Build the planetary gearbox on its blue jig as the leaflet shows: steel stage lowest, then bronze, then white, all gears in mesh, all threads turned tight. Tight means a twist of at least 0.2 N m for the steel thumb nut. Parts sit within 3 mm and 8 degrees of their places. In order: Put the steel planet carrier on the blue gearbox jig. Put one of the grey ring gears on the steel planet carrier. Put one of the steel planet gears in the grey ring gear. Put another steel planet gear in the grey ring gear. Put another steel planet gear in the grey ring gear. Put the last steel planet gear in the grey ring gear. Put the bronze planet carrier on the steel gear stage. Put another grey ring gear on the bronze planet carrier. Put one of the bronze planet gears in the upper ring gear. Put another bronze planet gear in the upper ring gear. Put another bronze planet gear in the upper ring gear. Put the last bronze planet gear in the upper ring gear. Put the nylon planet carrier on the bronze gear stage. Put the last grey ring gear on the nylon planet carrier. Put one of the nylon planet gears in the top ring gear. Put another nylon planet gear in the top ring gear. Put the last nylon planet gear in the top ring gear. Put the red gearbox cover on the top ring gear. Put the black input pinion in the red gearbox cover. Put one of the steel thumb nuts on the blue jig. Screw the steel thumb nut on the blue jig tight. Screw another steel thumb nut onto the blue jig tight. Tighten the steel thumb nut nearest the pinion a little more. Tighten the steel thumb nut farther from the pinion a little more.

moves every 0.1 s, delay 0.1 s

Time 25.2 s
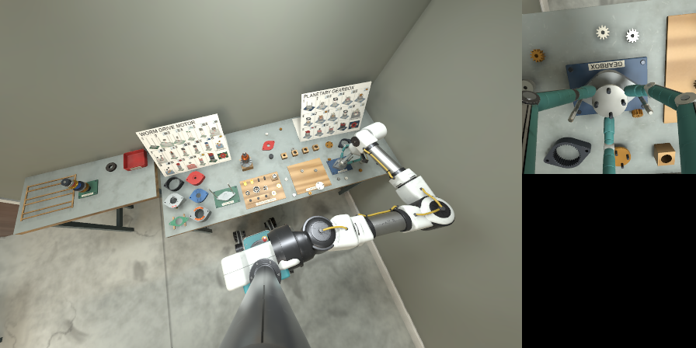C569 R622740357499600499406499534043t500474699i524515699m475515699e638652267

hold
hold
hold
hold
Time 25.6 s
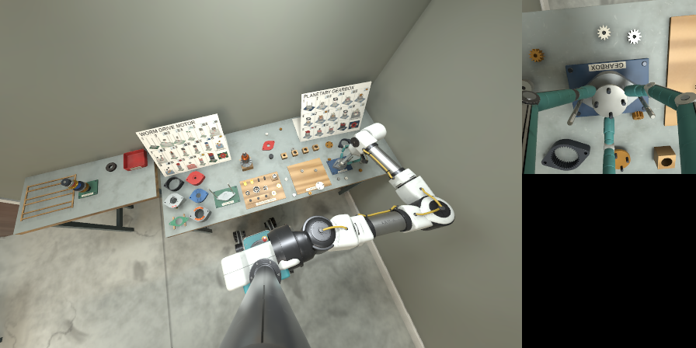C569 R622741357499600499406499533043t500474699i524515699m475515699e638652267

R499500499i484494496
R499502499
R499504499
R499506499
R499508498
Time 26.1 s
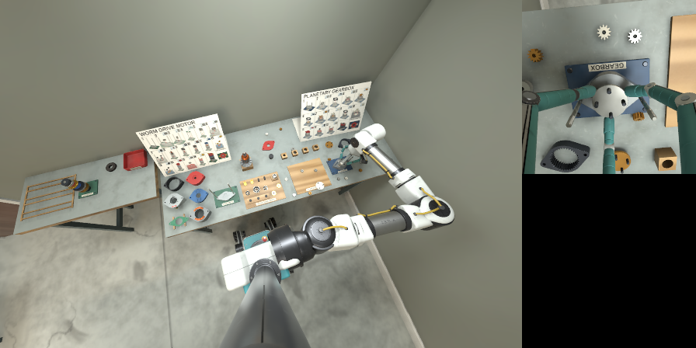C569 R622742357499600499406499533043t500474699i524516699m475515700e638652267

R499509499
hold
R499503499t500506499i488495497m512495497
Rt500502499i496498499m504498499
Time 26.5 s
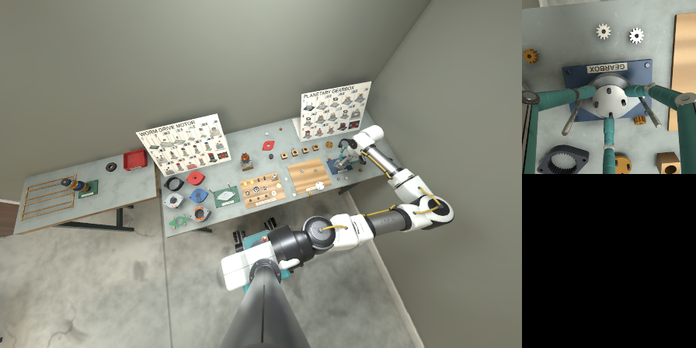C569 R622745357498600499406499533043t500474699i524516699m475515699e638652268

Rt500499500i501500500m499500500
Rt500499500i501501500m499501500
Rt500499500i501501500m498502500
Rt500498500i502502500m497502500
